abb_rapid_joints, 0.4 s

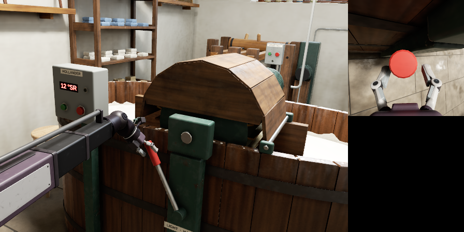R joints -56 132 137 -34 -65 11, 595 635 800, 66 7 -75, 62 -62 49, 54. Torso joints 446. Camera 340 -489 1310, 28 91 -29, 96 -28 5
MoveAbsJ [-56.2,132.2,136.9,-34.2,-65.1,10.8], vmax, fine, tool0;
g_MoveTo 53.8;
Set_torso [446.2];

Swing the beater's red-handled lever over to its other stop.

MoveAbsJ [-55.9,142.0,146.7,-34.2,-64.8,10.6], vmax, fine, tool0;
